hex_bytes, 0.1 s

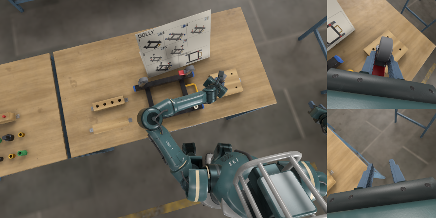R 768 930 185, 26 73 63, 93 0 -38, 38. L 299 964 321, 45 71 54, 77 -1 -64, 30. Base. Camera 1990, 0 98 17, 100 0 0

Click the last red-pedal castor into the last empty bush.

800800800800800800A6C75080A76575D8078B0FF2800800800
